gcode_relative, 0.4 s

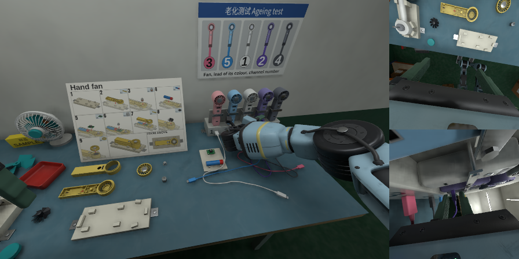R 733 -362 83, 56 -83 0, 0 1 100, 25. L 357 300 235, 0 0 -100, 0 -100 0, 110. Base. Camera 222 -9 454, 78 -8 -61, -10 -99 0

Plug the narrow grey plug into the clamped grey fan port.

T1 G91 G1 X-44.3 Y25.0 Z41.0 A3.8 B-0.1 C0.6 S24.7
